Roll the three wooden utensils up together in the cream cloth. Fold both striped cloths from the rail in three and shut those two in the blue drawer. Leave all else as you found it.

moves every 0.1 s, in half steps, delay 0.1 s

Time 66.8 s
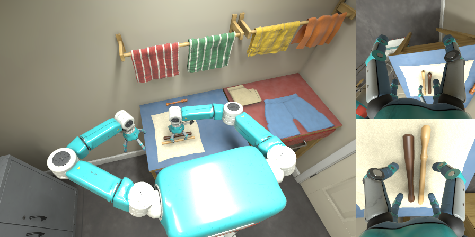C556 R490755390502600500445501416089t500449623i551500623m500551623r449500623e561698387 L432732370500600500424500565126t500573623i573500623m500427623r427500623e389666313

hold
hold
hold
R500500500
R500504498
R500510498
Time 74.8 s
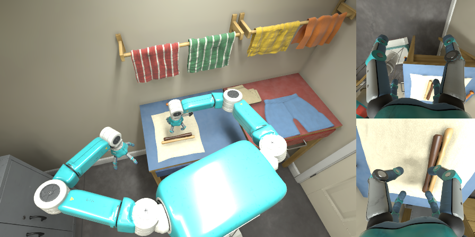C556 R487745400494599513453509412067t500460623i540500623m500540623r460500623e562692403 L421732348500600500412500548126t500573623i573500623m500427623r427500623e390666284

hold
hold
hold
hold
hold
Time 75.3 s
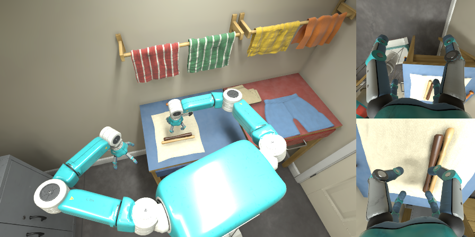C556 R487745400494599513453509412067t500460623i540500623m500540623r460500623e562692404 L421732348500600500412500548126t500573623i573500623m500427623r427500623e389666284

hold
hold
R502498512502500501500t500506500i494500500m500494500r506500500
R502498527504502502500t500509500i491500500m500491500r509500500
R504496543506502500500t500504499i494500499m500494499r506500499
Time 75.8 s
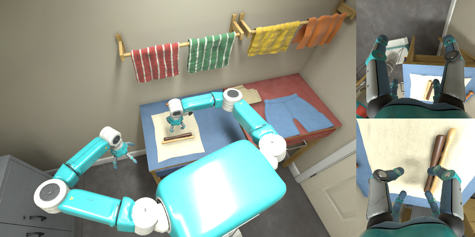C556 R487745402494599514453509412062t500462623i538500623m500538623r462500623e562692404 L421732349500600500412500548126t500573623i573500623m500427623r427500623e389666284

R506496554510502502500t500502500i498500500m500498500r502500500
R508498566512502503500t500504500i496500500m500496500r504500500
R507498572512504503500t500504501
R505498573512504503500t500504500r504500500
R503498572512504503500i497500500m500497500r503500500
